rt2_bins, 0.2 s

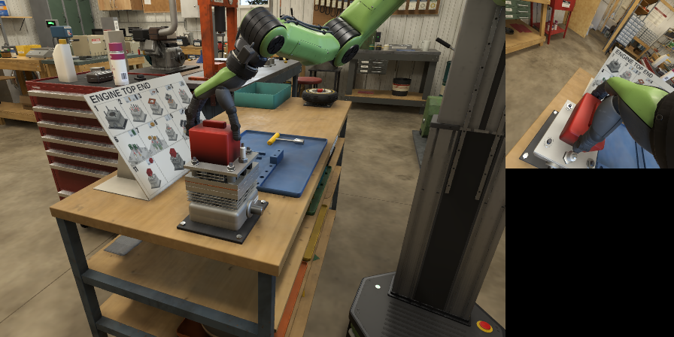R 523 -516 1031, 6 3 -100, 18 -98 -1, 94, tips 16 -7 124, 21 102 125, 4 101 126, -13 101 122. Base. Camera 1030 -109 1240, -78 -47 -42, -52 85 -1

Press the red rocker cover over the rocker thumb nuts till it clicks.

0 128 128 128 128 128 128 0 128 122 126 128 134 126 128 133 126 128 133 127 128 128 128
